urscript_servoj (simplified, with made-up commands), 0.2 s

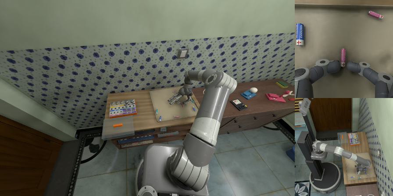R joints 29 62 27 72 -52 94 -125, 598 -136 867, -43 7 -90, -11 99 12, 12, tips 0 -19 158, 30 124 157, 0 16 161, -30 125 157. Torso joints 789. Base. Camera 15 162 1653, 62 4 -78, 7 -100 0
servoj([0.4997, 1.0815, 0.4640, 1.2533, -0.9132, 1.6373, -2.1739])
rq_move(234)
set_thumb([0.000, -0.019, 0.158])
set_index([0.030, 0.124, 0.157])
set_middle([0.000, 0.016, 0.161])
set_ring([-0.030, 0.125, 0.157])
set_torso([0.789])
set_base([0.000, 0.000, 0.0000])

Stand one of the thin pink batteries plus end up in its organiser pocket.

servoj([0.5000, 1.0878, 0.4633, 1.2548, -0.9114, 1.6257, -2.1676])
set_thumb([0.000, -0.020, 0.158])
set_ring([-0.030, 0.125, 0.158])
set_base([0.000, 0.000, 0.0002])
